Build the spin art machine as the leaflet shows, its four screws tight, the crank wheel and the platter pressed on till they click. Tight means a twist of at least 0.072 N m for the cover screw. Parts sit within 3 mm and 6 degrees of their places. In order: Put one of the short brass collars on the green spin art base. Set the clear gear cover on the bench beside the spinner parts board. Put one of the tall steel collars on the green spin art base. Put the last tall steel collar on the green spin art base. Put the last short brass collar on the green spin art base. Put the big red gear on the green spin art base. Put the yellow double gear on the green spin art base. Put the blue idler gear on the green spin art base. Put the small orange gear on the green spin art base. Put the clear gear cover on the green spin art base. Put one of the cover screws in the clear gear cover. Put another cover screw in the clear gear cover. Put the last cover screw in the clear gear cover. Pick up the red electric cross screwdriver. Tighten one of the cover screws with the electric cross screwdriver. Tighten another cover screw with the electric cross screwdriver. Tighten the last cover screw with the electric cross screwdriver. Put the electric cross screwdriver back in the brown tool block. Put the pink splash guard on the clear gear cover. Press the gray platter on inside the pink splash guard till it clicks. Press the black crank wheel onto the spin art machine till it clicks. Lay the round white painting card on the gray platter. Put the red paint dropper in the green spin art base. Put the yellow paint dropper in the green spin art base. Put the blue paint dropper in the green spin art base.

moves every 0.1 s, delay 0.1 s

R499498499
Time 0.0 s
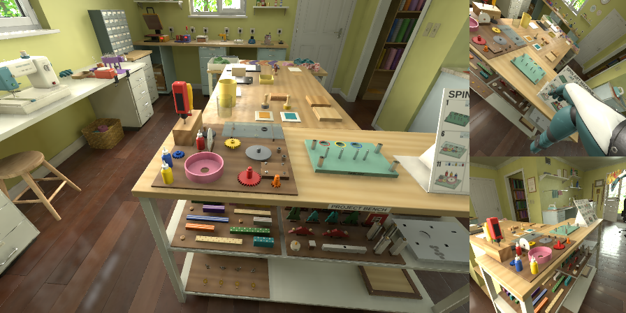C536 R640529295500600500493500600096t515488623i521606624m504606625r487607622l472604602e625537218 E496527

R499496499
R499491498e500494499
R498484498e501488499
R499478498501500500500e501481497
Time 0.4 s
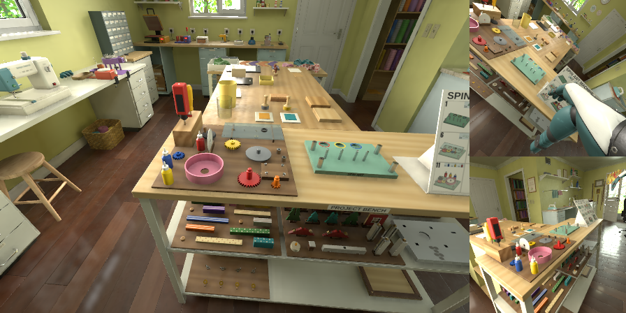C536 R640529296500600500493500600096t515488623i521606624m504606625r487607622l472604602e624537218 E496527

R499474499e498469492
R499470499e495459488
R499469499e495458489
R498473500e498468494
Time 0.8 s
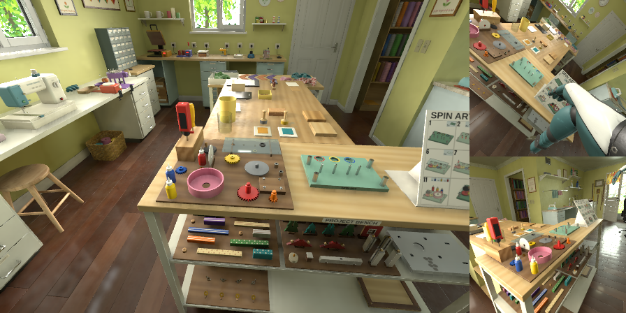C533 R640529300500600501493499600096t515488623i521606624m504606625r487607622l472604602e623534219 E496527

R499477501e500476497
R499478501e500476498
R499477501e499475497
R499476501e499474497
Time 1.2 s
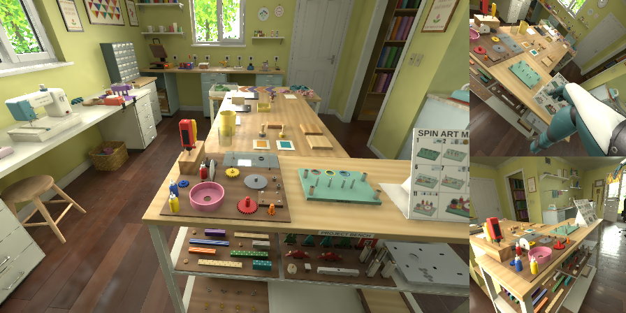C531 R639530305499600501493499600096t515488623i521606624m504606625r487607622l472604602e621531221 E496527

R498477500e500475498
R498477501e500476498
R498478501e501478499
R499478501e501477500
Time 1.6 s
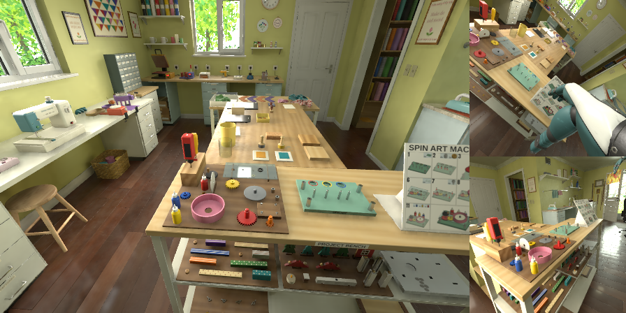C529 R639531309500600501493499600096t515488623i521606624m504606625r487607622l472604602e620530223 E496527

R499478501e500475499
R499479501e500477500
R498480501e500479500
R498482502e501482501
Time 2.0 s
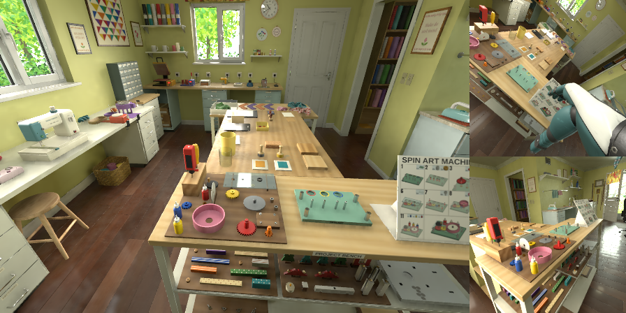C528 R639532312500600501493499600096t515488623i521606624m504606625r487607622l472604602e620528225 E496527

R498486502e505489503
R498492501499500500500e507499504
R499497501
hold
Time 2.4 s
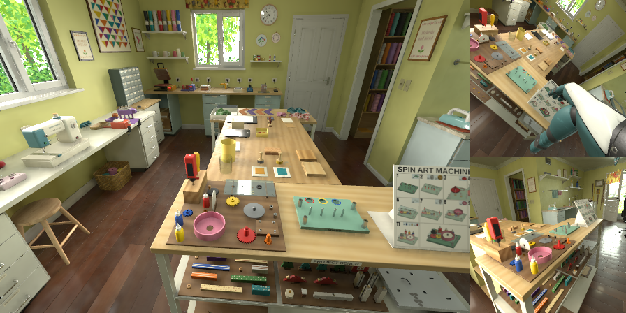C527 R639535314500600500493500600096t515488623i521606624m504606625r487607622l472604602e621531227 E496527

hold
hold
hold
E498502
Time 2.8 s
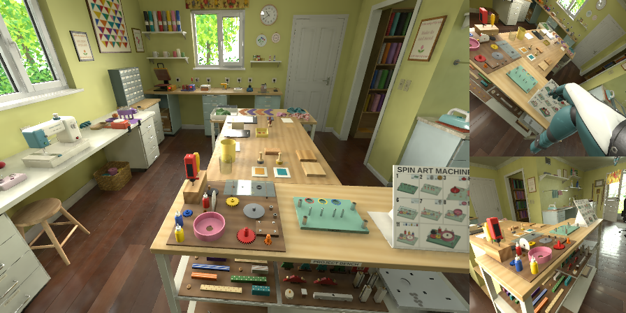C528 R639535314500600500493500600096t515488623i521606624m504606625r487607622l472604602e621531227 E496527

E482515
E457537
E435556
E430559
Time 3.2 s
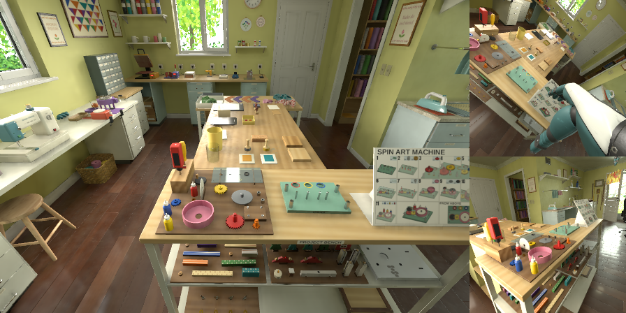C533 R629533328500600500483500599096t515488623i521606624m504606625r487607622l472604602e620528240 E490532

E448544
hold
hold
hold
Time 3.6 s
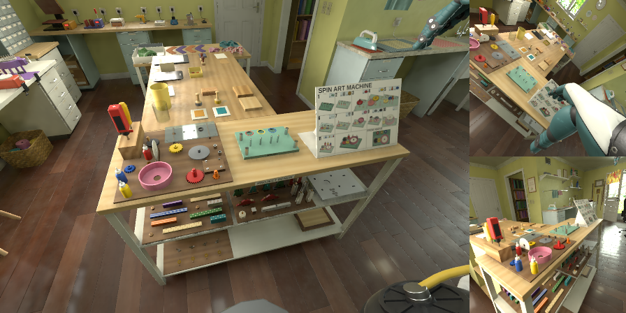C543 R605529354500600500463500593096t515488623i521606624m504606625r487607622l472604602e615524266 E478542

hold
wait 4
R498501501
R499504503
R499508506499500499500
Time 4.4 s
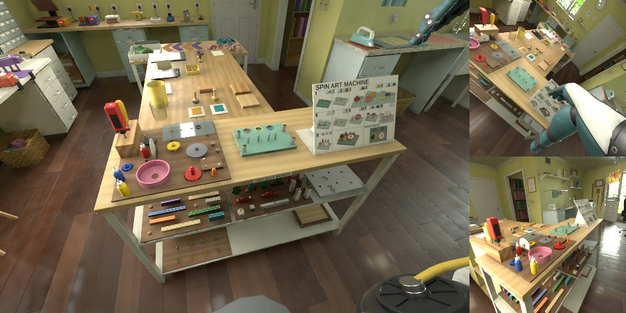C543 R604529355500600500462500592096t515488623i521606624m504606625r487607622l472604602e614525267 E477542

R499512508
R499516510499500499500
R498519511499499499500
R497522513498499498500
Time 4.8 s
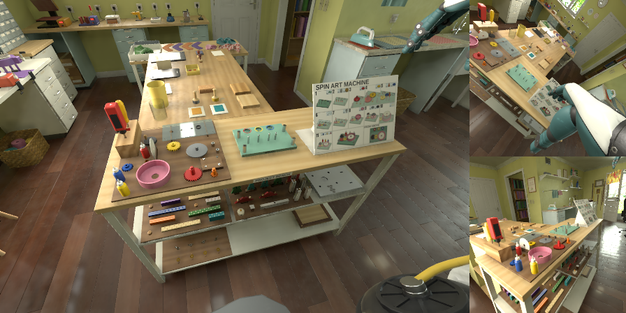C543 R604534358501600499462502592096t515488623i521606624m504606625r487607622l472604602e615530271 E477542

R496525514498499498500
R494528516498499498500
R493530517498499498500
R491533518498500497500
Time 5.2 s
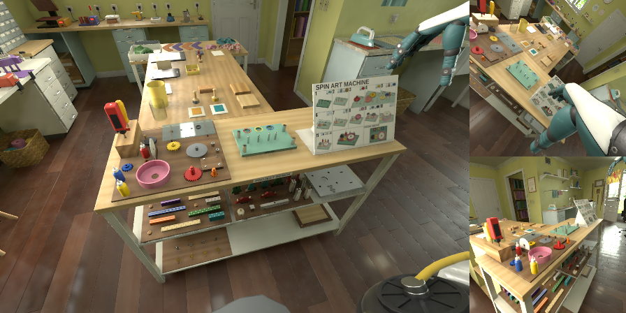C543 R603545364503600496461505592096t515488623i521606624m504606625r487607622l472604602e615539278 E477542

R488535518498499497500e493533522
R485536519498499498500e491535523
R482536519498499498500e488538523
R478537519499499497500e485539524
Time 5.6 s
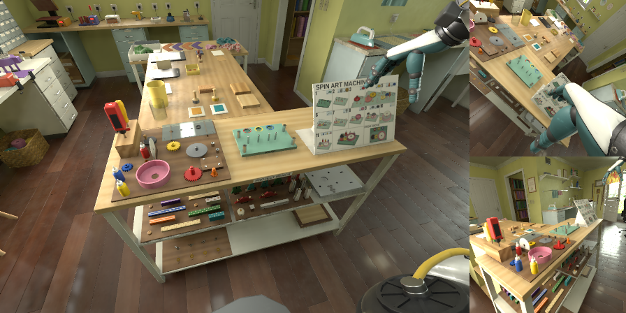C543 R600560372506600493460509591096t515488623i521606624m504606625r487607622l472604602e613552287 E477542

R475538518e482539523
R472537516499499498500e479540522
R470535516499501498500
R468534516500504499500
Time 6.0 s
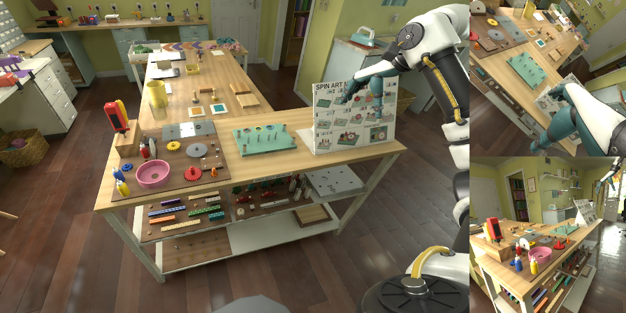C543 R590576379509599491459512591096t515488623i521606624m504606625r487607622l472604602e606568296 E477542

R465535515500506500500
R463534513500507501500
R461530511500507501500
R460527508500507501500
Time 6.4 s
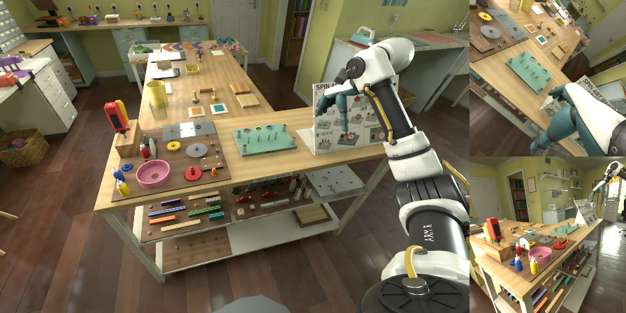C543 R576592386508599490466513593096t515488623i521606624m504606625r487607622l472604602e593585304 E477542

R458525505500507501500
R458523503500507501500
R457521501501507502500
R458518499501507502500
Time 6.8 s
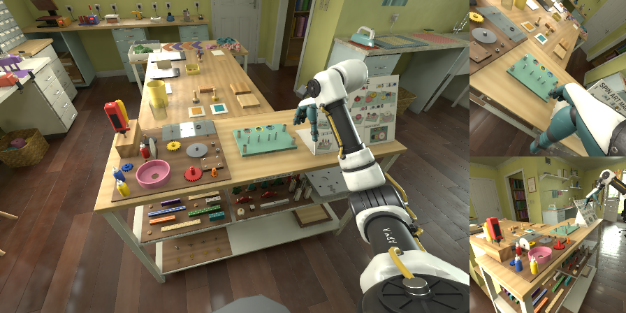C543 R560603389505599489476512596096t515488623i521606624m504606625r487607622l472604602e576599308 E477542

R458515496500508502500
R460511495500507502500
R460510493500507502500
R464508492500507502500
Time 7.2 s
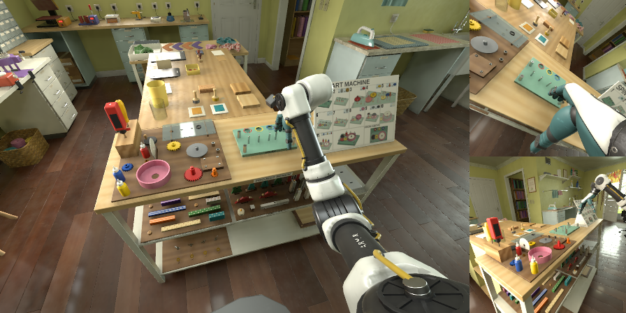C543 R542610389501599489486511598096t515488623i521606624m504606625r487607622l472604602e558608309 E477542

R466504494500507503500
R470499496501507502500
R473497496501508502500
R475497496501507502500
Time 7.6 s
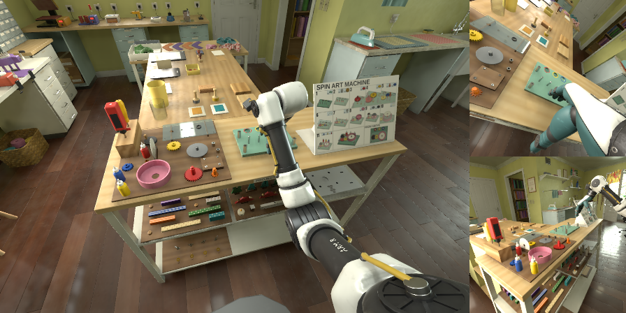C543 R528613387496599490496510599096t515488623i521606624m504606625r487607622l472604602e543612308 E477542

R477496496501506501500
R480495496501505501500
R484495495500504501500
R487496496500503501500
